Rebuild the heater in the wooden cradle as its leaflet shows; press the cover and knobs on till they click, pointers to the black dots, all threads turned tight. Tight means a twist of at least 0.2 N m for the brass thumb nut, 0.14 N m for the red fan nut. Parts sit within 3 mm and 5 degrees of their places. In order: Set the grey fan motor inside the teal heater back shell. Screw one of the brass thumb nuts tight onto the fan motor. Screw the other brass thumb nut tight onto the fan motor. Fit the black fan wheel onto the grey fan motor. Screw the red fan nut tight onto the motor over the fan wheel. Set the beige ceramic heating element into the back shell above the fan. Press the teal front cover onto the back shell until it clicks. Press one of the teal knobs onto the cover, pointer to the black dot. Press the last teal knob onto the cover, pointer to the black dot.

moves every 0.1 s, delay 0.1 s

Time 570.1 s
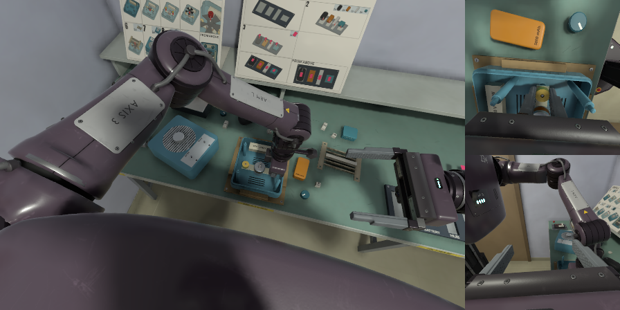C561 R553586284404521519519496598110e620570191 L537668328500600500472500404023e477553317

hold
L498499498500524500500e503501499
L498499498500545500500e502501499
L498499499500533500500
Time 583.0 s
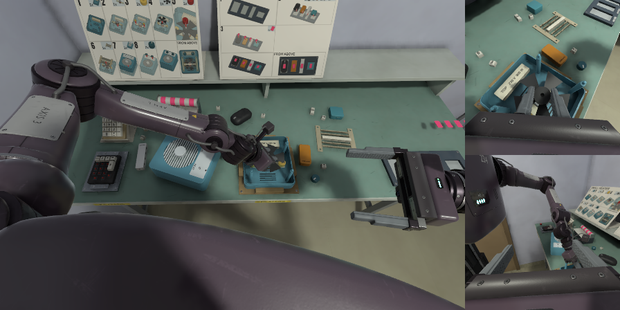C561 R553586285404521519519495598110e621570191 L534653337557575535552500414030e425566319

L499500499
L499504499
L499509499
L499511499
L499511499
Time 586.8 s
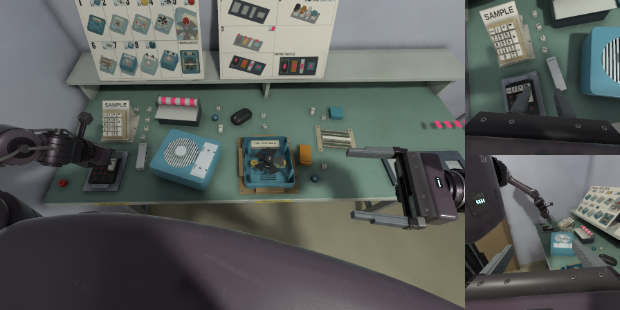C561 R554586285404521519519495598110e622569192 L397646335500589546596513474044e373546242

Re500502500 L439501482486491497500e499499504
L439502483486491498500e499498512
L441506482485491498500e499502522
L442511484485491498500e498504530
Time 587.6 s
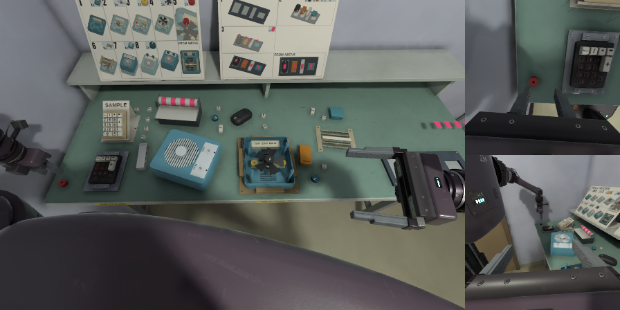C561 R554586285404521519519495598110e622569191 L347660320501600502600499501044e374550263

L496514497
L500503498500500501500
hold
hold
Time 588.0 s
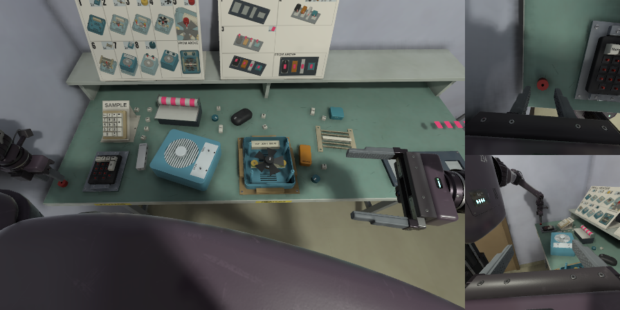C561 R554586285404521519519495598110e622569191 L345665319500600500600500502044e374551266

hold
hold
hold
L502499499
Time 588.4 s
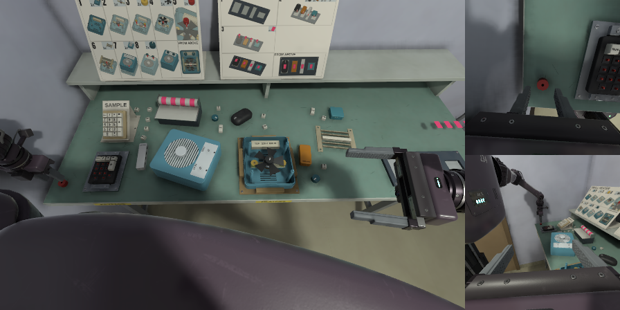C561 R554586285404521519519495598110e622569191 L345665320500600500600500502044e374551266

hold
hold
hold
L501511499500499500500
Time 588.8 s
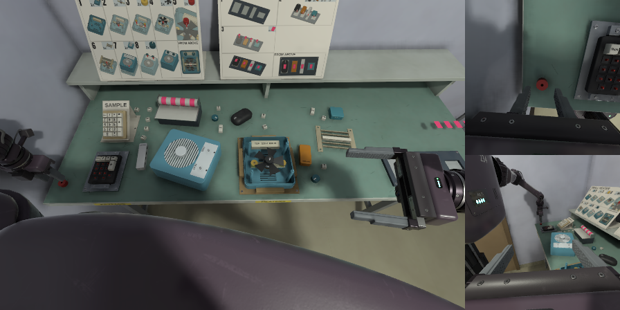C561 R554586285404521519519495598110e622569191 L345665320500600500600500502044e374551266

L500523499
L500522499
L501515499
L501509499
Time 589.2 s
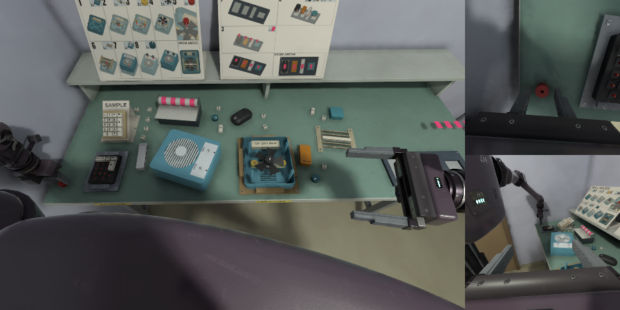C561 R554586285404521519519496598110e622569191 L345674320500600500600500502044e376553271

L501505498
L500502498
hold
hold
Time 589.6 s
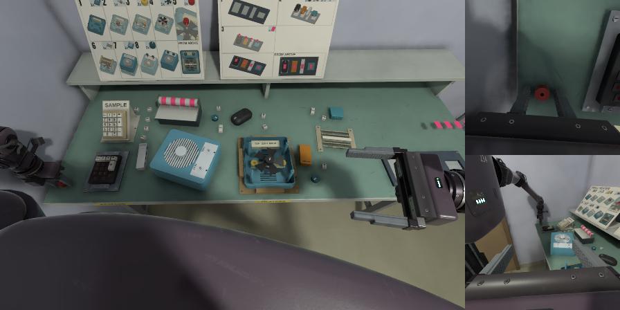C561 R554586285404521519519495598110e622569191 L345676319500600500600500502044e376554273

L501499500500500500494
hold
hold
hold
hold
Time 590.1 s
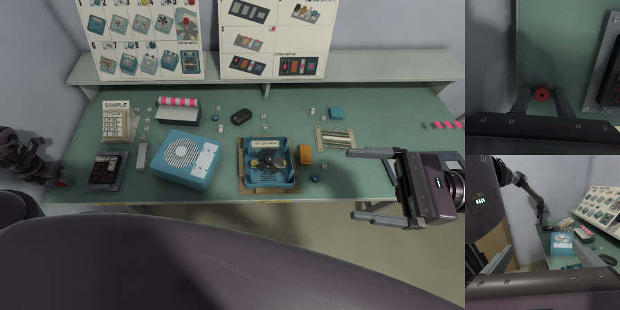C561 R554586285404521519519495598110e622569191 L345676320500600500600500502044e376555273

L500499499500500500494
hold
L501499499500500500494
hold
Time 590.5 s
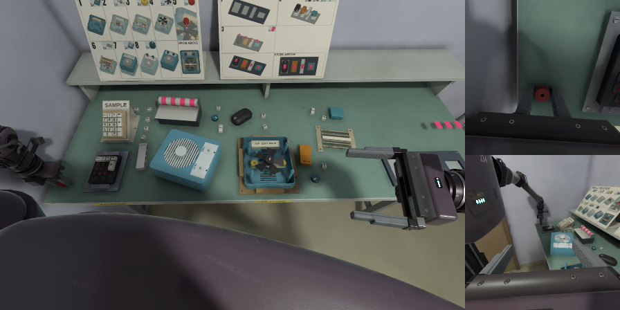C561 R554586285404521519519495598110e622569191 L345676320500600500600500503032e376555273

L501498499500500500494
hold
hold
hold
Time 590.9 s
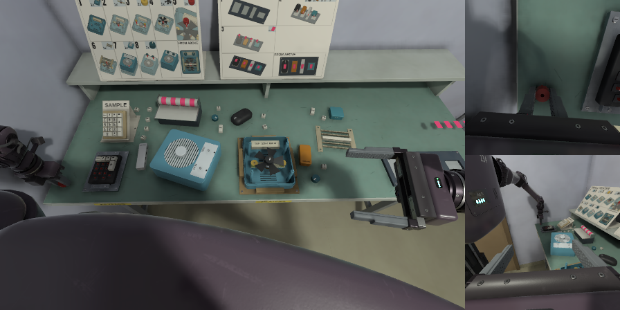C561 R554586285404521519519495598110e622569191 L345676320500600500600500502025e376555273

L500499499501500500494
hold
hold
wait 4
L501498498
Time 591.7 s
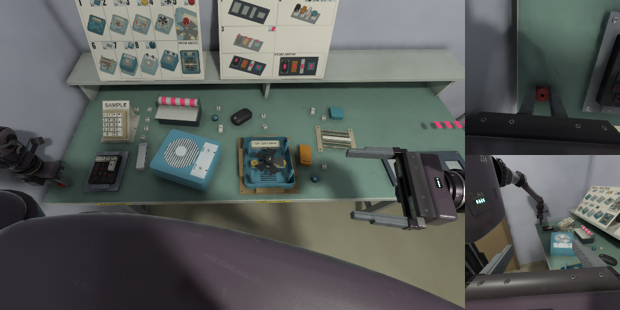C561 R554586285404521519519495598110e622569191 L345676320500600500600500502025e376554273

hold
hold
hold
L503486500
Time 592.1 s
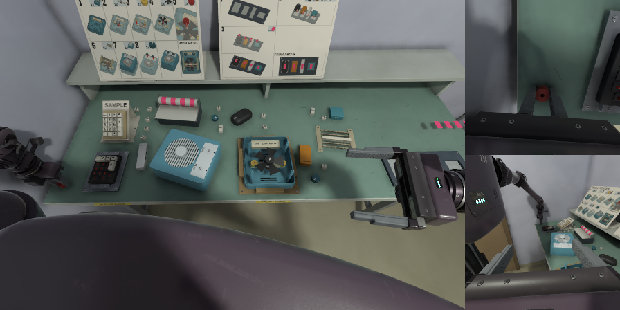C561 R554586285404521519519495598110e622569191 L345676319500600500600500503025e376554273

L506470501501499500500
L514457502504491500500
L524451505509483499500e492485453
L534453508512479497500e495492449
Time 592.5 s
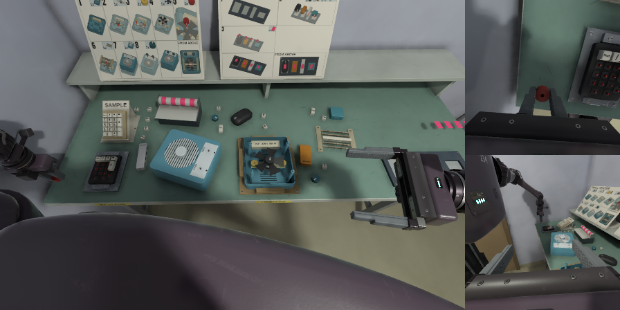C561 R554586285404521519519495598110e622569191 L349662321500600505599500512025e374549263

L542460511512478496500
L550471514512478495500
L556482515513478494500
L558491515513478493500
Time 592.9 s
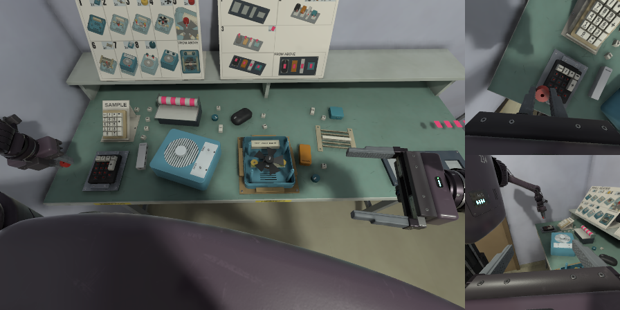C561 R554586285404521519519495598110e622569192 L372645328501596527588487546025e373547242

L558496515513478491500e500508489
L558497515513479490500e500509494
L559497514513480490500e499509499
L559497514513480489500e499509506
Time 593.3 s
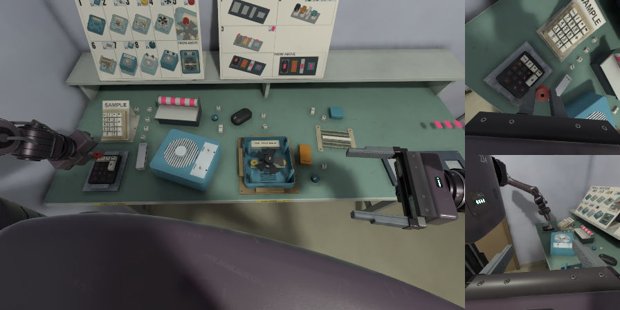C561 R554586285404521519519495598110e622569192 L394644334502590543569468565025e373549239

L559496515513480488500
L558496514512481487500
L558496513512482486500e499499538
L557496512513483485500e502494552
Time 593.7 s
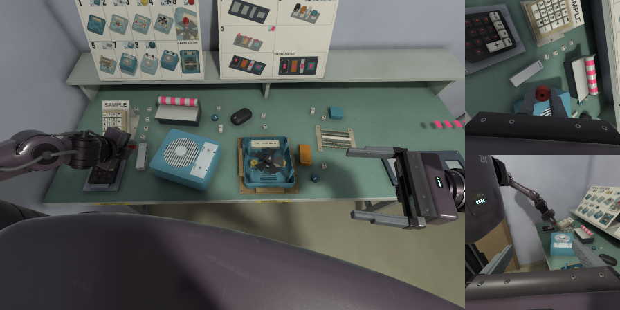C561 R554586285404521519519495598110e622569192 L420643341502580560539444573025e372552246

L557497509511484485500e506499558
L552499503503485486500
L544500500495486488500
L540500499491487489500
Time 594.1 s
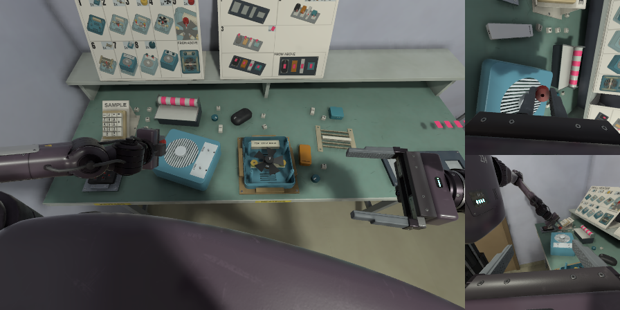C561 R554586285404521519519495598110e622569191 L446643344502575566504434575025e376553274

L537500498489487489500
L536500498489486490500
L536500497489485491500
L543500496488483491500
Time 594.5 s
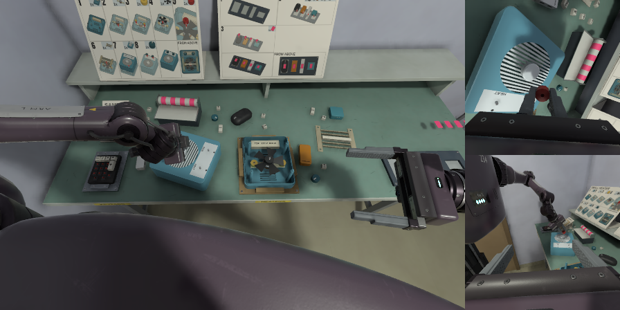C561 R554586285404521519519495598110e622569191 L461643343503583556482445582025e385555292

L549501495487480490500
L554501494485478490500e560506544
L558500493484476490500e565493539
L559499493485475491500e568482532
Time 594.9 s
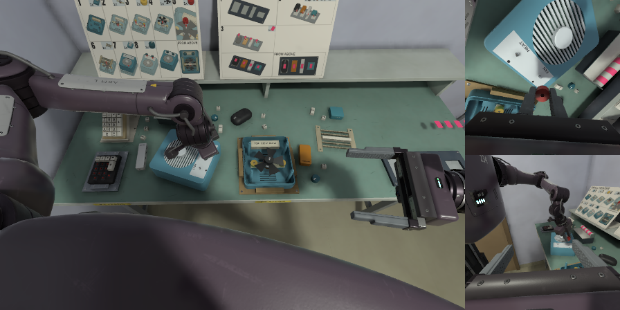C561 R554586285404521519519495598110e621570191 L486643341501593536446471579025e415557317

L559499493485475493500e567476525
L558499493485474494500e566480516
L558499494485474495500e560494508
L558500494486475496500
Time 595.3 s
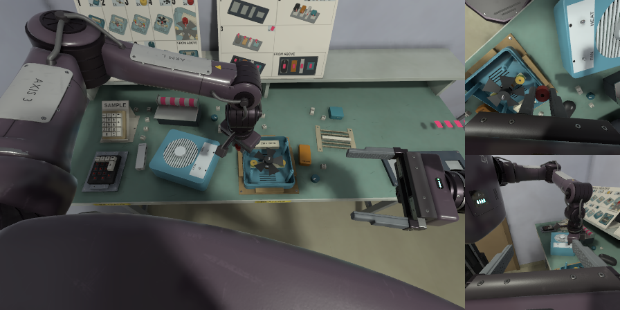C561 R553586284404521519519495598110e621570191 L512643339500599514417492555025e443549324

L557501493486476498500e561508496
L545505494490484499500e552502493
L528509498497494499500
L512510500
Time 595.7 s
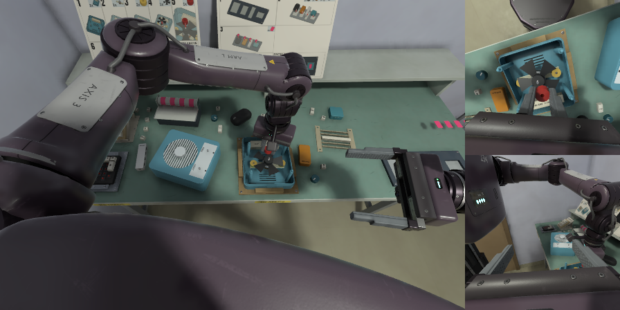C561 R553587284404521519519495598110e620570191 L532646337499600499406500534025e464552322

L502507500
L498504500
hold
hold
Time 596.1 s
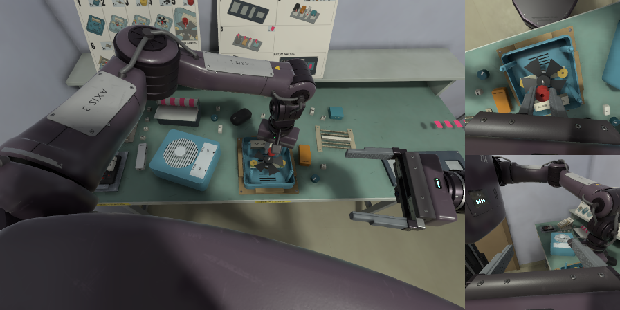C561 R553586284404521519519495598110e621570191 L533648337500600500406500534025e466554322

L499499499
hold
hold
hold
L497499499
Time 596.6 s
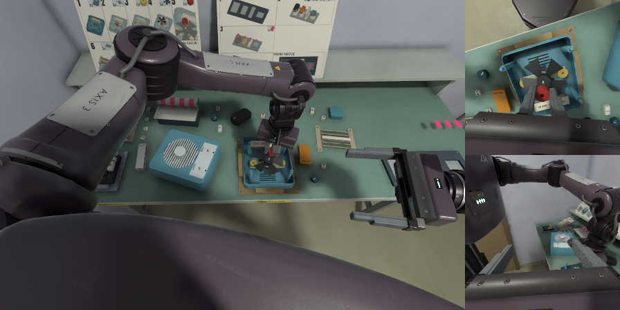C561 R553586284404521519519495598110e621570191 L533648337500600500406500534025e465554322

L496499499
hold
hold
hold
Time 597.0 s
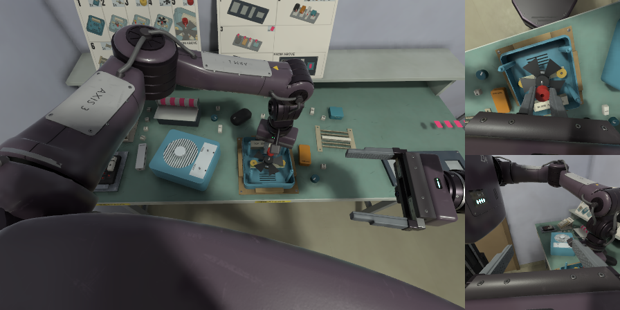C561 R553586284404521519519495598110e621570191 L532648337500600500406500534025e465554322

L499505498
L499510497
L498512496
L498511496
L498508497
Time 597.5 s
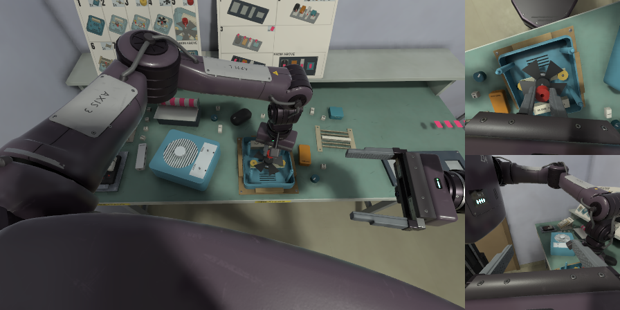C561 R553586284404521519519495598110e621570191 L532653336500600500406500534025e465557322

L499505498
L499504499
L499503499
L498502499
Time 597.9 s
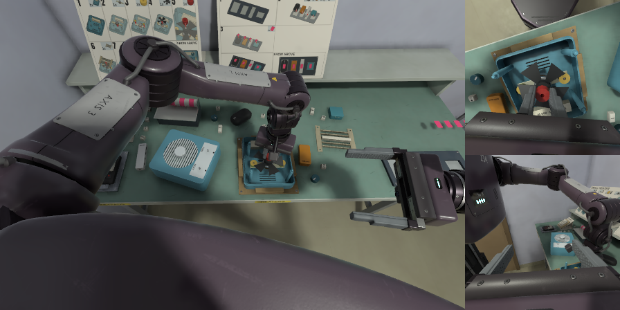C561 R553586284404521519519495598110e621570191 L532655336500600500406500534025e466558321

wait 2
L499499499
hold
L499501499
L499502499500503500500
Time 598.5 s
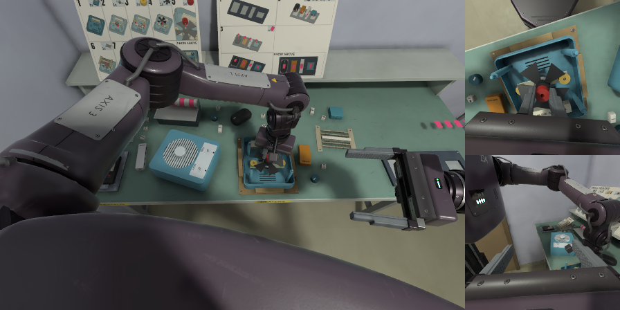C561 R553586284404521519519495598110e621570191 L532656335500600500406500534025e466558321

L499501499500524500500
L499499499500547499500e506485500
L498500499500557499500
L498500499500559500500
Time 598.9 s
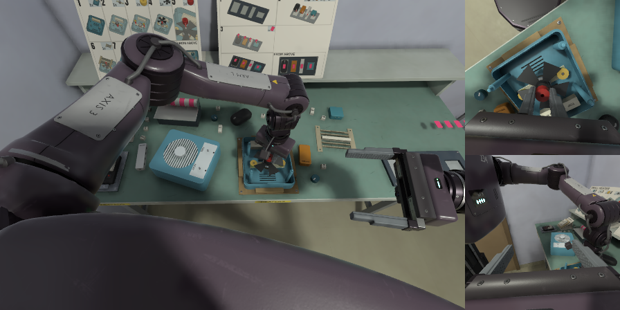C561 R553586284404521519519495598110e621570191 L532656336500600500425500566025e467555321

L498500500500559500500e510483498
L498500500500558500500
L499500500500558500500
L499500501500559500500e514484494
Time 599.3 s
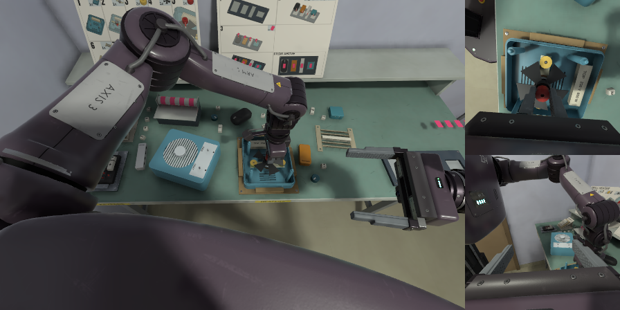C561 R553586285404521519519496598110e621570191 L532656336500600500504500600025e470547321

L499500501501559500500e511486495
L499500501501558500500e507497497
L500500501500558500500e501503500
L500500501501559500500e501503500
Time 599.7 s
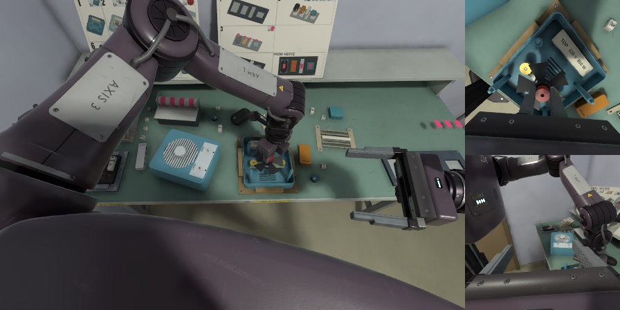C561 R553586285404521519519495598110e621570191 L532657336500600500581500559025e473542319

L500500501501559500500e503501499
L500500500500558500500e503501499
L500500500500558499500e500502500
L501500500500558499500e501503500
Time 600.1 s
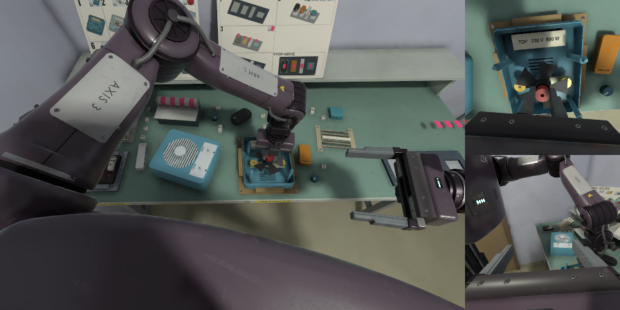C561 R553586285404521519519495598110e621570191 L533656336500600500593500463025e474542319

L501500500500559500500e502506500
L501500499500559499500e501504500
L500500499500559499500e500500500
L500500498500558499500e502500499
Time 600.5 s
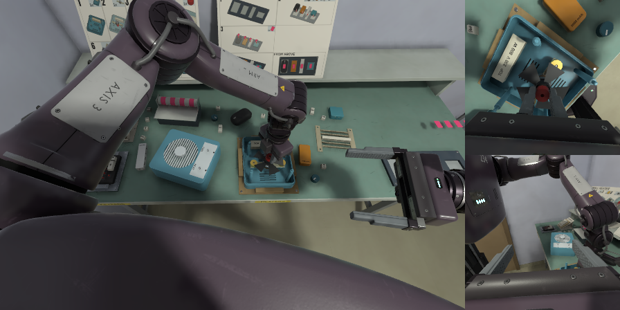C561 R553586285404521519519495598110e621570191 L533657336500600500540500408025e474543319

L500500498500558499500e500501500
L500500498500559499511e501503500
L500500498500559500500e501502500
L499500498500555500500
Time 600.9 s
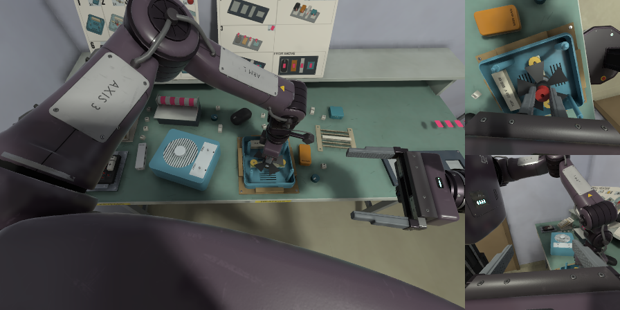C561 R553586285404521519519495598110e621570191 L533657336500600500444500417025e474543319

L499500498500534499500e502499499
L499498499500512499500
hold
hold
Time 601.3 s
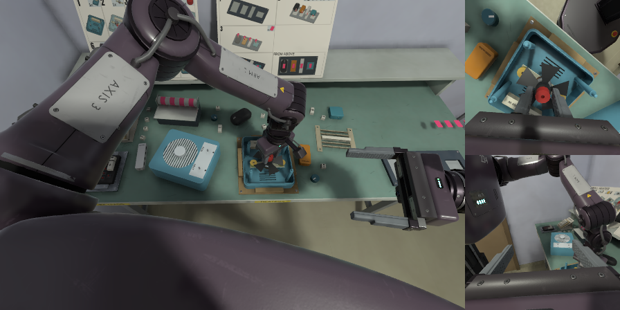C561 R553586285404521519519495598110e620570191 L533657336500600500415500448036e474541319

L499499499500499500500
hold
hold
hold
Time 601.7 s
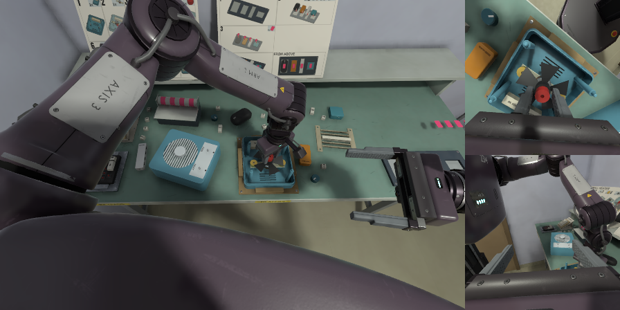C561 R553586284404521519519495598110e621570191 L533657335500600500415500447036e474541319

hold
L499499499500475500500
L499499499500450500500
L498500500500442500500
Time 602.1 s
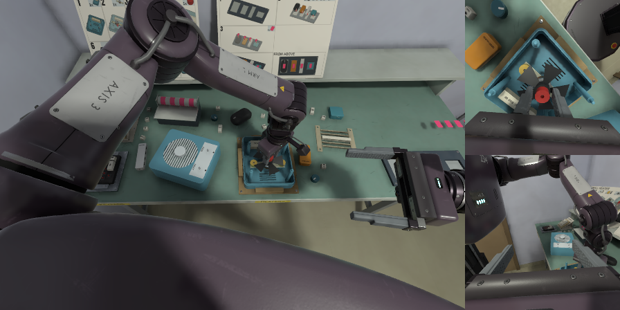C561 R553586285404521519519495598110e621570191 L533656335500600500432500427036e473543319

L498500500500442500500
L498499499500441500500
L499499499500441500500
L499499500500442500500
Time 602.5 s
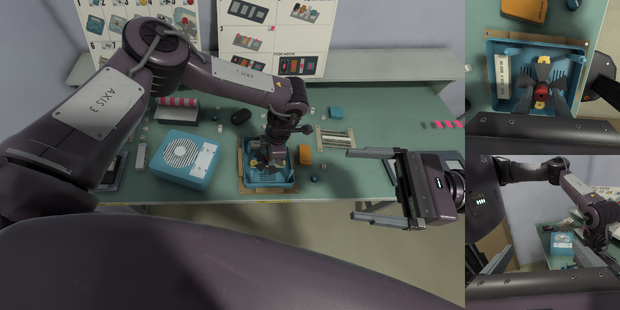C561 R553586284404521519519495598110e621570191 L533656336500600500514500401036e469551321

L499499499500442500500
L498500500500441500500
L498500499501441500500
L499499499501442500500
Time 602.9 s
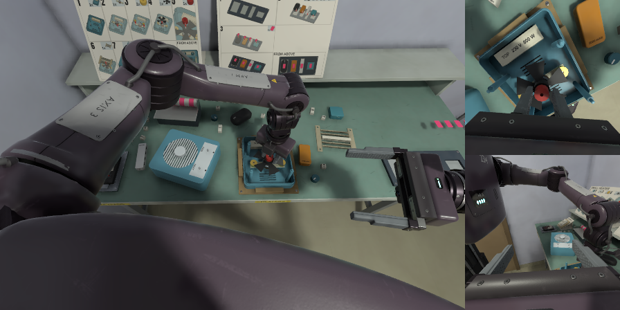C561 R553586284404521519519495598110e621570191 L533656336500600500591500460036e465561321

L499499499500442499500e499510499
L499500499500442499500e500505499
L499499500500441500500e504501499
L499499499500441500500e504501499
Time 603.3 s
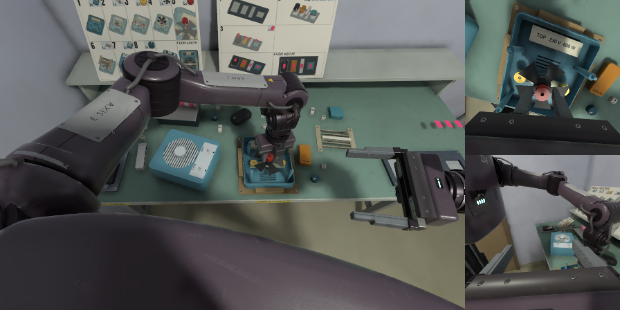C561 R553586284404521519519495598110e621570191 L533657336500600501593499536036e464563321

L499499499500442500500e503499499
L498499499499442500500e502500499
L498499499500441500500e502501499
L498500499500441500500e502501499
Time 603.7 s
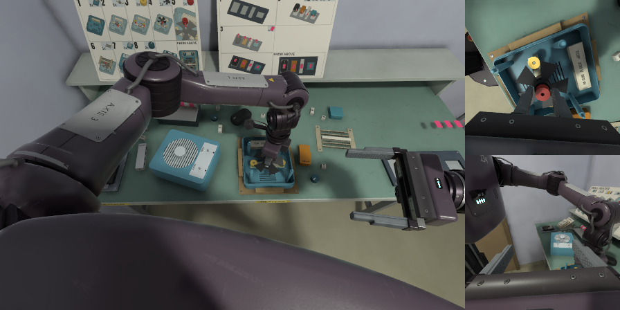C561 R553586285404521519519495598110e621570191 L532657336500600500519500598036e464564321

L499500499500442499500e502499500
L499499499500442499500e501500500
L499499499500441500494e502502499
L499499500499441500500
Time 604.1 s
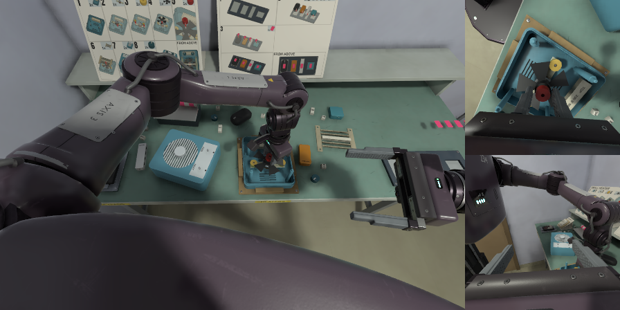C561 R553586284404521519519495598110e621570191 L532656336500600501445500583036e464563321

L499499499499446500500
L498500500500466500500
hold
L499499499500498500494
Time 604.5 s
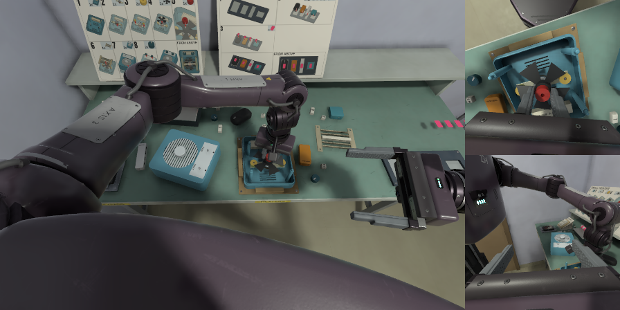C561 R553586284404521519519495598110e621570191 L532657336500600500406500534030e464567320

hold
L499499499500500500494
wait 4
L500499498
hold
hold
L500499498500525499500e505485502
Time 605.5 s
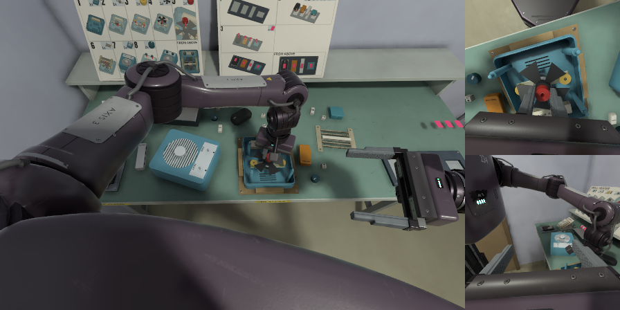C561 R553586284404521519519495598110e621570191 L533657336500600500406500533026e464567320

L500499498500550499500e506476503
L500499498501559500500
L499499498501559500500
L499499499500559500500e507483500
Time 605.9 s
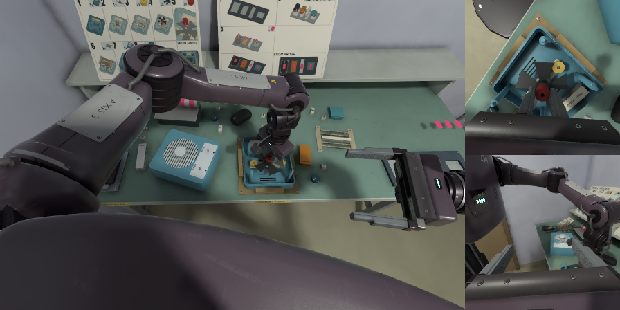C561 R553587284404521519519495598110e621570191 L533657336500600500450500587026e466560321

L499499499500559500500
L499499499500559500500
L499499499500558500500
L499499499500558500500
